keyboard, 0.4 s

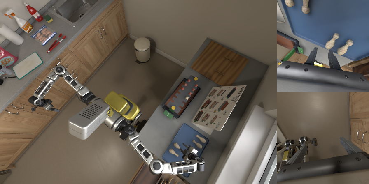R -865 1103 262, 0 100 0, -78 0 63, 110. L 250 1184 -75, -29 84 46, -56 23 -79, 37. Base. Camera 1281, -9 94 32, 100 9 0

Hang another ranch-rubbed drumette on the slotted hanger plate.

L> d3 f14 s23 k6 e6 j11
